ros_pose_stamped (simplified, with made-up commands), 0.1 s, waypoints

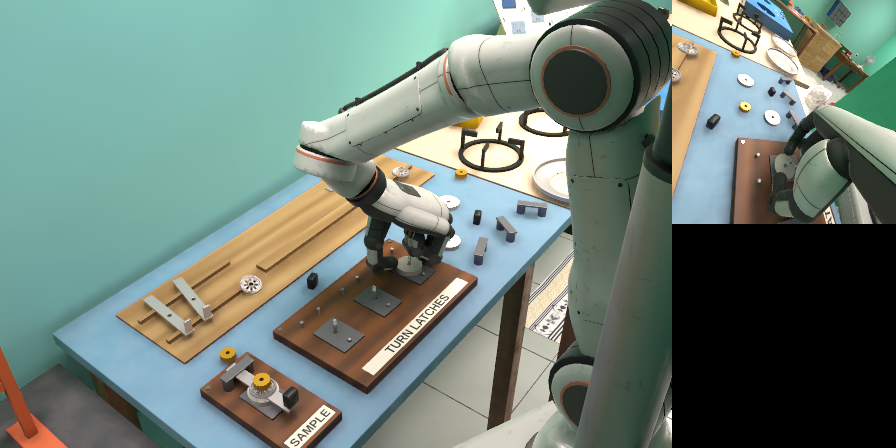R 475 19 23, 0 0 -100, -12 -99 0, 20, tips 24 38 155, 24 95 157, 9 64 89, -15 61 80, -31 59 72. Base. Camera -288 490 736, 75 -34 -57, -44 -90 -4
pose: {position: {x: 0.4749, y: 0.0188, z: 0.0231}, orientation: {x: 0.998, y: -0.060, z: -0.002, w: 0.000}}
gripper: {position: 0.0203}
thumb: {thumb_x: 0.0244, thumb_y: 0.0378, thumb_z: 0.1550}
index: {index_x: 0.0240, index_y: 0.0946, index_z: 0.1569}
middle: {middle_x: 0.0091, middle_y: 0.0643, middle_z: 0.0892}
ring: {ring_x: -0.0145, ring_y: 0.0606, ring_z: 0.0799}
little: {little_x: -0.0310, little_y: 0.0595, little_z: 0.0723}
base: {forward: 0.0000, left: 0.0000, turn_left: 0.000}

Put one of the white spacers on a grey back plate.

pose: {position: {x: 0.4750, y: 0.0189, z: 0.0229}, orientation: {x: 0.999, y: -0.054, z: -0.002, w: 0.003}}
gripper: {position: 0.0043}
thumb: {thumb_x: 0.0242, thumb_y: 0.0456, thumb_z: 0.1523}
index: {index_x: 0.0250, index_y: 0.0868, index_z: 0.1541}
middle: {middle_x: 0.0091, middle_y: 0.0644, middle_z: 0.0892}
ring: {ring_x: -0.0149, ring_y: 0.0611, ring_z: 0.0796}
little: {little_x: -0.0304, little_y: 0.0594, little_z: 0.0722}
